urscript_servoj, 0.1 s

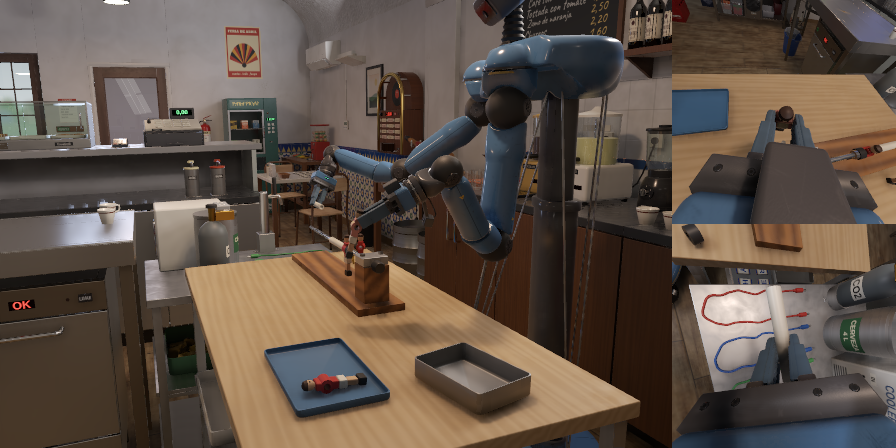R joints 26 47 60 36 -103 43, 684 -365 153, 26 50 -82, 79 38 49, 18. L joints 52 3 136 39 -88 -26, 454 468 246, 87 9 -49, 13 -99 4, 25. Torso joints 695. Base. Camera 389 1727 483, 10 -98 -19, -99 -10 -2
servoj([0.4479, 0.8197, 1.0512, 0.6237, -1.7979, 0.7481]) # right
rq_move(207) # right
servoj([0.9087, 0.0564, 2.3718, 0.6763, -1.5425, -0.4482]) # left
rq_move(186) # left
set_torso([0.695])
set_base([0.000, 0.000, 0.0000])

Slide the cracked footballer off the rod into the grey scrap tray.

servoj([0.4478, 0.8193, 1.0523, 0.6233, -1.7982, 0.7486]) # right
rq_move(255) # right
servoj([1.0648, 0.1305, 2.2828, 0.8137, -1.5914, -0.5483]) # left
rq_move(255) # left
